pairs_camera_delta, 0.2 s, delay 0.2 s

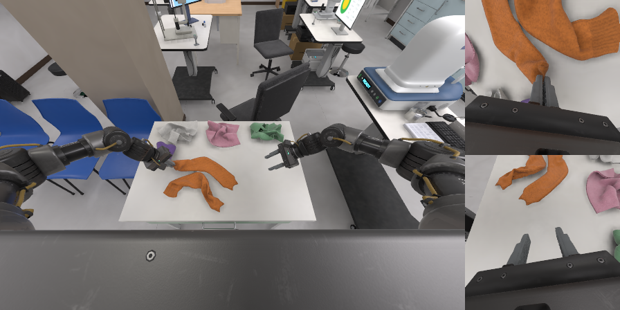R 177 37 739, -72 40 57, -21 -91 37, 50. L -306 47 778, 28 33 90, -76 65 0, 3. Base. Camera 1553, 0 -53 -85

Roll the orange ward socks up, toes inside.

R: position x=+0 y=+0 z=+0 | L: position x=-17 y=+16 z=+19 rotation rx=+3.0 ry=+3.8 rz=+9.4 grip=-1 | base forward=+0 left=+0 turn_left=+0.0
